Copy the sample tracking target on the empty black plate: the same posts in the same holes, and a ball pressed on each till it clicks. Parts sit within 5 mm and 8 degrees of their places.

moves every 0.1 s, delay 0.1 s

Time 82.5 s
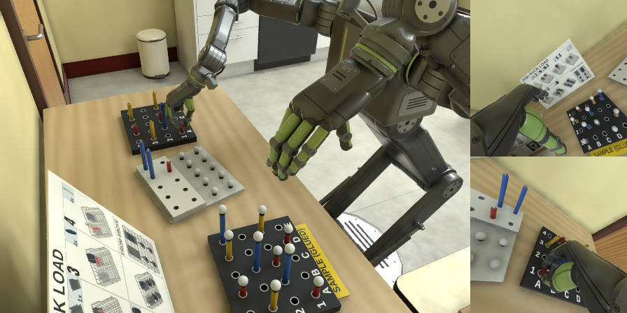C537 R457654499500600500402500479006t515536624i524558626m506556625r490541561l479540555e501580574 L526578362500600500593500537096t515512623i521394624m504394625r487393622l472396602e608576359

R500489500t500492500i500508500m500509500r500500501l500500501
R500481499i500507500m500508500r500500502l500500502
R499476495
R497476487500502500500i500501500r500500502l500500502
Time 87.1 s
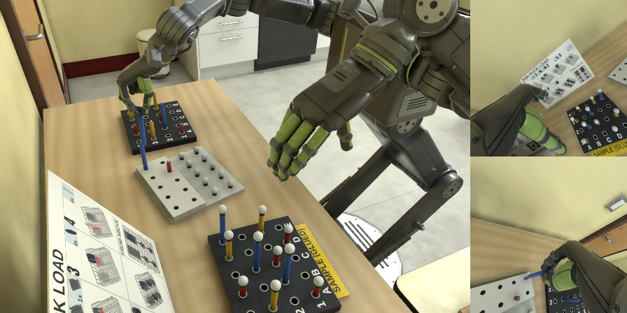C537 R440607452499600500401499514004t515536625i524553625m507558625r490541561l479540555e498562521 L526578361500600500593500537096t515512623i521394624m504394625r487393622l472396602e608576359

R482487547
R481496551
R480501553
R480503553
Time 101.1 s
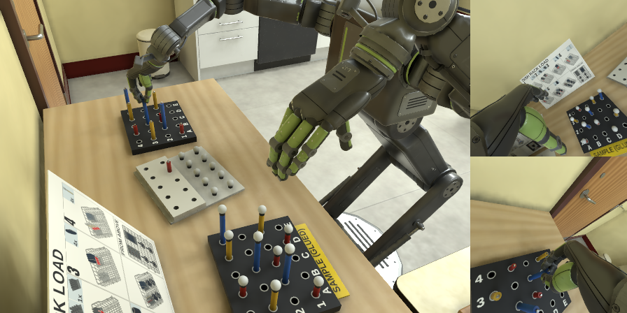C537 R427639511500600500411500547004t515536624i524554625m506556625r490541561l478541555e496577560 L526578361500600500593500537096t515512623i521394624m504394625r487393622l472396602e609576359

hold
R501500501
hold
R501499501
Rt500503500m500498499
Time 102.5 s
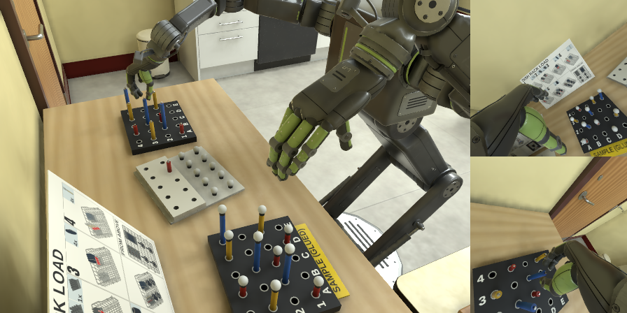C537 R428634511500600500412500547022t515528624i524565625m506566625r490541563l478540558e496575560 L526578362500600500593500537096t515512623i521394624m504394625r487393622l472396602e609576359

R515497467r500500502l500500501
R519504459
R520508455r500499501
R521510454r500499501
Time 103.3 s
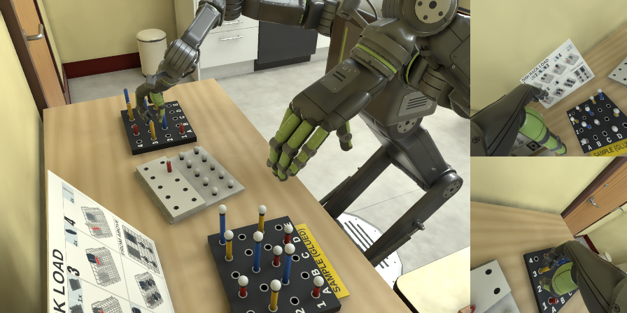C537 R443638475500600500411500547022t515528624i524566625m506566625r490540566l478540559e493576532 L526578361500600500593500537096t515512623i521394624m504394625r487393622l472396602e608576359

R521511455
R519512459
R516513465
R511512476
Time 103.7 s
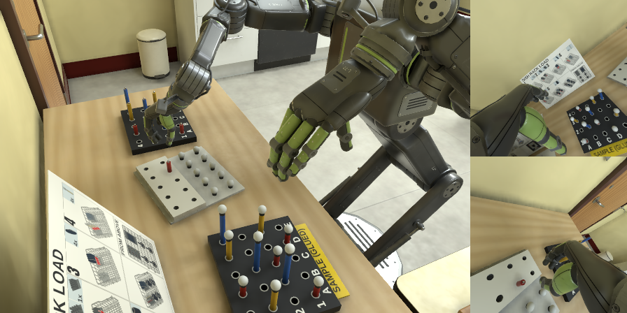C537 R451643456500600500412500547022t515528624i524566625m506566625r490540566l478540559e496580515 L526578361500600500593500537096t515512623i521394624m504394625r487393622l472396602e608576359

R507511488
R503508497
R501504501
R501501501
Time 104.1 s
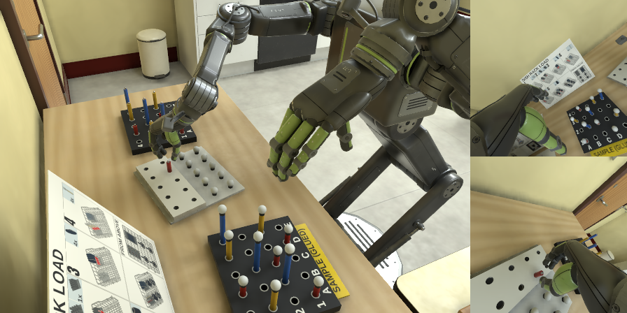C537 R453647451500600500412500547022t515528624i524566625m506566625r490540566l478540559e497583512 L526578361500600500593500537096t515512623i521394624m504394625r487393622l472396602e608575359

R501500501
hold
hold
hold
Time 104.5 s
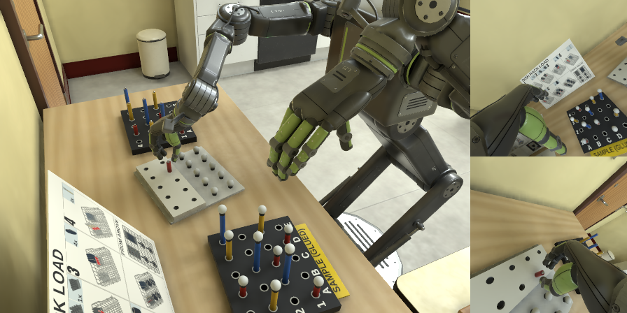C537 R453648451500600500411500547022t515528624i524566625m506566625r490540566l478540559e497583512 L526578361500600500593500537096t515512623i521394624m504394625r487393622l472396602e608576359

hold
hold
R500499502
hold
R501499502
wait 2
R501503501t500505500i500495500m501495500
R501508500
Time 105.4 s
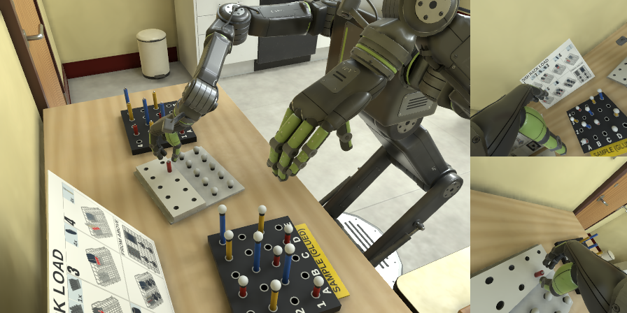C537 R453648451500600500411500547022t515528624i524566625m506566625r490540566l478540559e497583512 L526578361500600500593500537096t515512623i521394624m504394625r487393622l472396602e608576359

R501511500t500505500i500494500m500495500
R501510501t500505500i500494500m500494500
R501508501t500504500i500494500m500495500
R501506501t500504500i500494500m500494500
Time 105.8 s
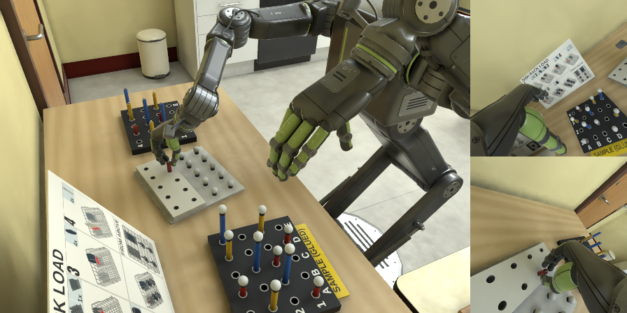C537 R454653451500600500411500547009t515535624i524558626m506559626r490540566l478540559e497586511 L526578361500600500593500537096t515512623i521394624m504394625r487393622l472396602e608576359

Ri499494500m500494500
Rt500503499i499498499m500498499
Rt501505498r500501498l501500498
R501499501r500500497
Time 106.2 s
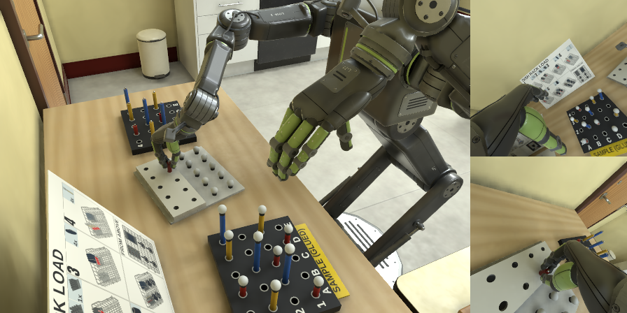C537 R454654451500600500411499547005t515535625i524554626m507555626r490540566l478540559e498586511 L526578361500600500593500537096t515512623i521394624m504394625r487393622l472396602e608576359

R500491501l501500497
R500480503t500504499i499497499r500500497
R501471509500502500500
R502468517500504500500
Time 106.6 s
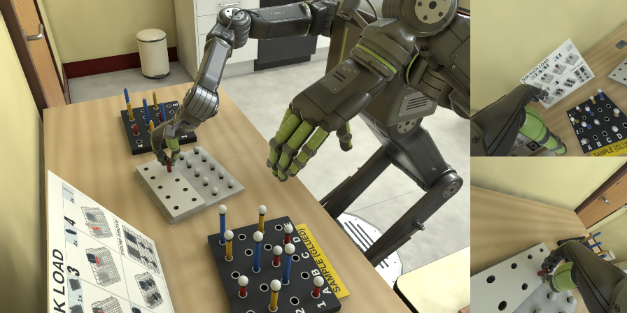C537 R454649451500600500412499547005t515537624i524556626m507557626r491540562l479540556e497582513 L526578361500600500593500537096t515512623i521394624m504394625r487393622l472396602e608576359

R503472530500505500500
R503478542500506500500r499501499l500501499
R504484549500508499500
R504489552500509499500
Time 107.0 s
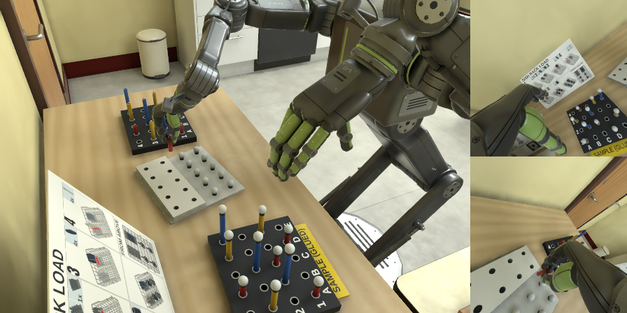C537 R455638465499600500416499554005t515536624i524556626m507557626r490541561l479540555e494575528 L526578361500600500593500537096t515512623i521394624m504394625r487393622l472396602e608576359

R503492553500509500500
R500493553500509500500
R497494553501510499500
R495494553501511499500
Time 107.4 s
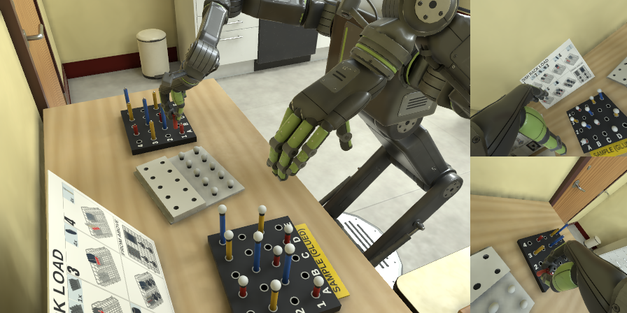C537 R455635487499600499424500565005t515536624i524556626m507557626r490541561l479541555e494573546 L526578361500600500593500537096t515512623i521394624m504394625r487393622l472396602e608576359

R492493553500510500500
R489494552500510500500
R487496551501510500500
R486499550501509500500
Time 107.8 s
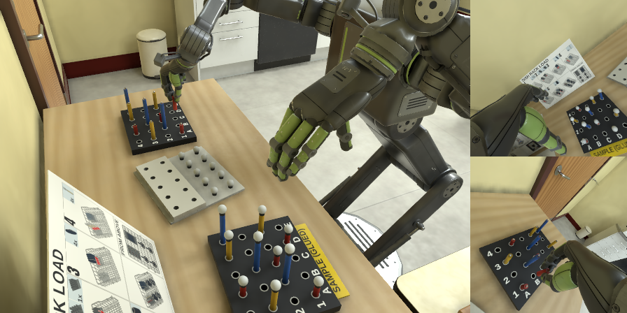C537 R451633510500600500435500576005t515536624i524556626m507557626r490541561l479541555e497572562 L526578361500600500593500537096t515512623i521394624m504394625r487393622l472396602e608576359

R486509546500508500500
R488519539500507500500
R493528527500506500500
R496531516500504500500e500510503
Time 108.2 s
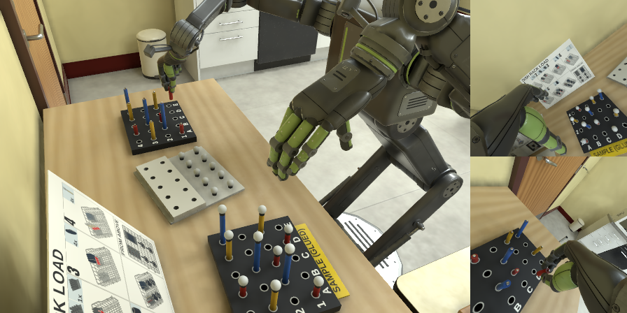C537 R445639528500600500444500583005t515536624i524556626m507557626r490541561l479541555e500577571 L526578362500600500593500537096t515512623i521394624m504394625r487393622l472396602e608576359

R499526507501502500500
R501516502
R501508500500501501500
R501504500
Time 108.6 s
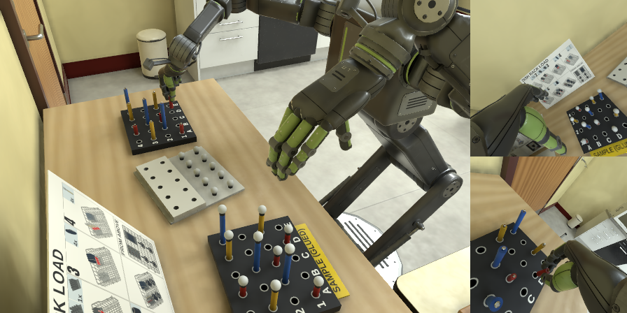C537 R445649530500600501446500584005t515536624i524556626m507557626r490541561l479541555e499579570 L526578361500600500593500537096t515512623i521394624m504394625r487393622l472396602e608576359

hold
hold
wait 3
R501499500
hold
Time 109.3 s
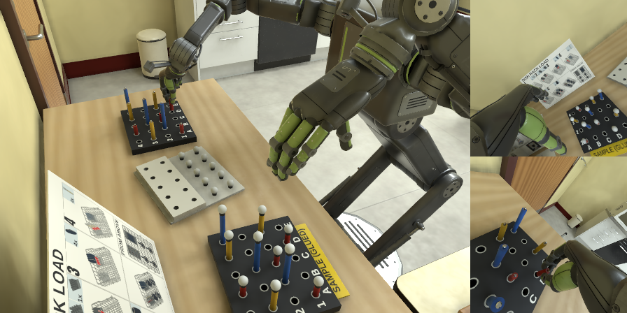C537 R445650530500600500447500585005t515536624i524556626m507557626r490541561l479541555e499580570 L526578362500600500593500537096t515512623i521394624m504394625r487393622l472396602e608576359

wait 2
R501500500t499503499i500498499m499497498
R500502499
R500502499
R500502501
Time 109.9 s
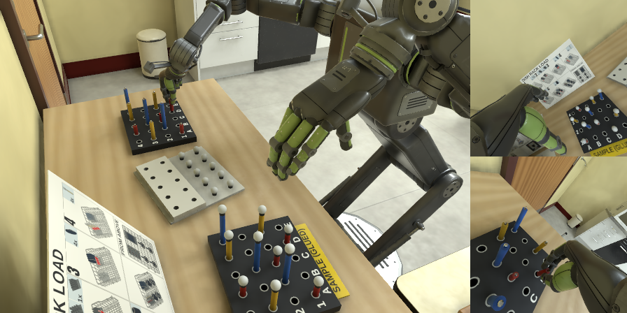C537 R444650530500600500447500585005t514536624i524556625m506556625r490541561l479541555e499580569 L526578362500600500593500537096t515512623i521394624m504394625r487393622l472396602e608576359

R501502502t500504499m500499500
R501502502
R501502502
R501502501
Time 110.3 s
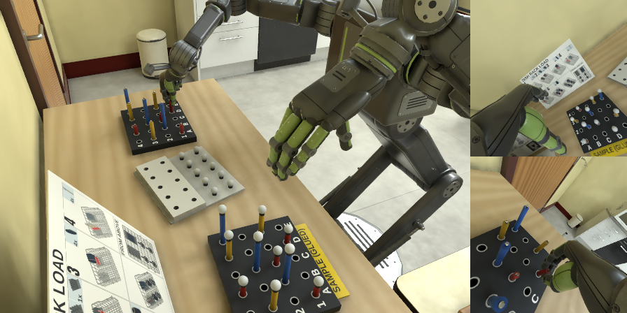C537 R444652530500600500447500585005t514536624i524556625m506556625r490541561l479541555e499581569 L526578362500600500593500537096t515512623i521394624m504394625r487393622l472396602e608576359

R501503500
R500504500
R500504500
R501503500
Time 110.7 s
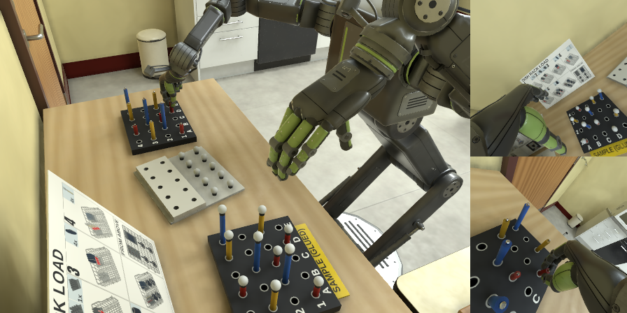C537 R444653530500600500447500585004t514536624i524556625m506557625r490541561l479541555e498581569 L526578362500600500593500537096t515512623i521394624m504394625r487393622l472396602e608576359

R501502500
hold
R500499501
hold
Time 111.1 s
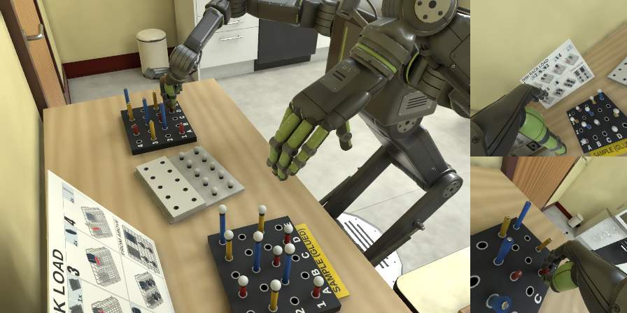C537 R444654530500600500447500585004t514536624i524556625m506557625r490541561l479541555e498582568 L526578362500600500593500537096t515512623i521394624m504394625r487393622l472396602e608576359

hold
Rt500502500i500499500
R501498500t500499500i500501500m500499500
R501497500t500498500i500502500m500502500
